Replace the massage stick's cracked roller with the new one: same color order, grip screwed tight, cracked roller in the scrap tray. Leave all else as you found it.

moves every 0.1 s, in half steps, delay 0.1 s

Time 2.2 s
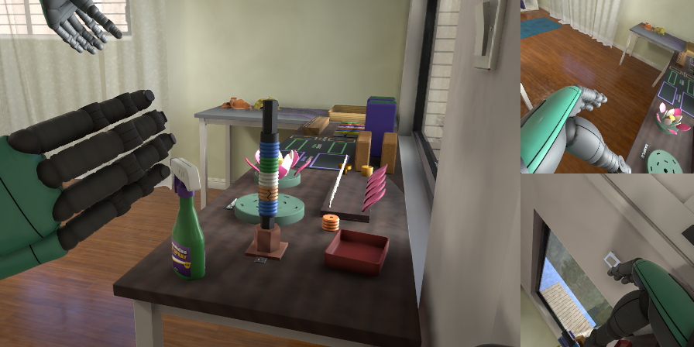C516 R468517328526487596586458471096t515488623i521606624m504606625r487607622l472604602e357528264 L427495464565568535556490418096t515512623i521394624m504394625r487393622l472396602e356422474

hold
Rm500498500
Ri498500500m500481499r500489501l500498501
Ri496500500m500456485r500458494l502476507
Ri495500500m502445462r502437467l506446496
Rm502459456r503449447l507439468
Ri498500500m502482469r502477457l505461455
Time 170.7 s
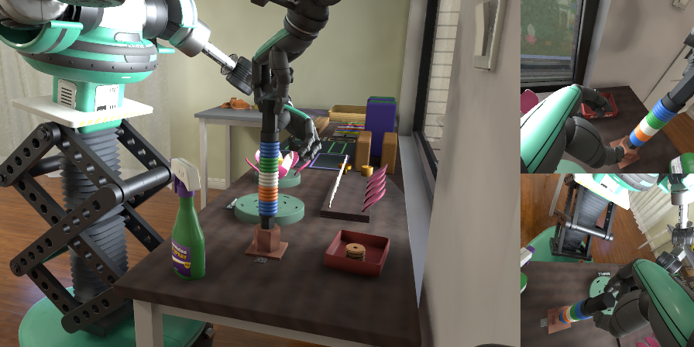C516 R506523437501600501428499569019t515524624i515571626m506544574r490540566l478540559e445475409 L515549462470560426407500538055t515488624i524419625m506418626r490460566l479461560e488520590

R500500500497426502500e537476548
R501498497496456500500
R501498497497482499500
hold
hold
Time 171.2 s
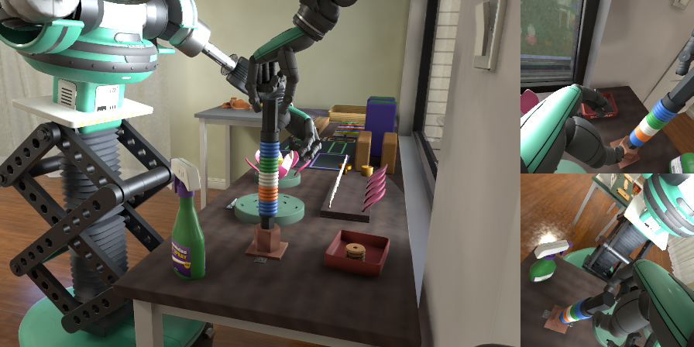C516 R506523436500600500408500539019t515524624i515571626m506544574r490540566l478540559e450472416 L515549462470560426407500538055t515488624i524419625m506418626r490460566l479461560e488520590

R500500500498496501500i500498500e501492506
R498500501500494500500t500506500i500495500e503490505
R498498501500494500500t500509500i500495500e502492503
R498500501500498500500t500504500i500494500e501496502
R500500500500512500500t500503500i500494500
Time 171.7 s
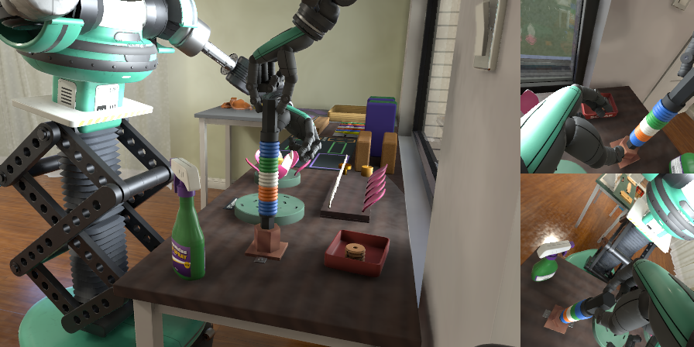C516 R506523436500600500407500536011t515529624i515566626m506544574r490540566l478540559e451470416 L515549462470560426407500538055t515488624i524419625m506418626r490460566l479461560e488520590

R500500500500528500500t500507498i501491498
R497502499500550500500t502525491i504477490m500500497r500501498l501500498
R499500498499570498500t505539481i507464480r500500497e466504457
R499500498499592498500t506541478i507462478m500500497r500500497l501500497e451498443
R500498500500608500500t507542478i507461478m500500497r500500497
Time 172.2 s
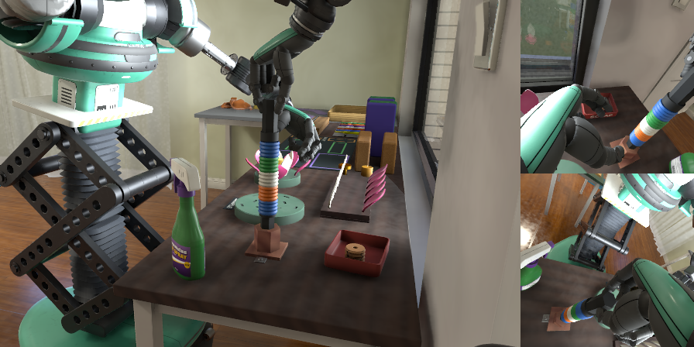C516 R506523436500600499435501576007t514531624i516563625m506544571r490540563l479540557e444471408 L515549462470560426407500538055t515488624i524419625m506418626r490460566l479461560e488520590

R498498501500616500500m500500497r500500497l500500498e415490429
R498498501501618497500m500500497r500500497l500500498
R498498501500618496500t507538481i507463480m500500497r500500497l500500498e400484438
R498498501501616497500t507536483i506465483m500500497r500500497l500501498
R498498501501614497500t507533485i506468485m500500497l500501498e411468466
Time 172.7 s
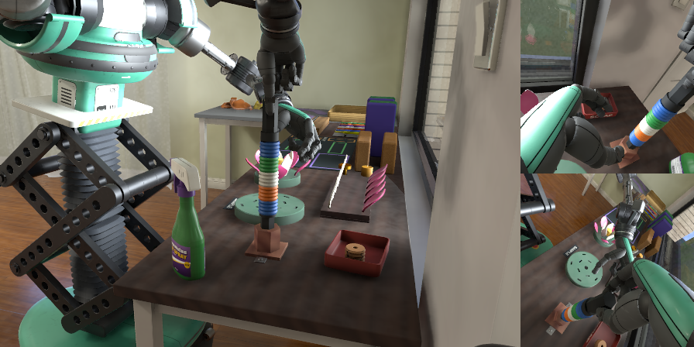C516 R506523436499600500531501595007t514531624i516563625m506544566r490540559l479540554e422468393 L515549462470561426407500538055t515488624i524419625m506418626r490460566l479461560e488520590

R500498500499612498500t506531487i505471487m500500497r500501498l500501498
R499498503498602497500t506528488i505472488e448440498
R499498503500590496500t505527489i505474489m500501498l500501499
R499498503501582497500t505526490i505475490r499501499l500501499
R501496502499578498500t504526490e496460514
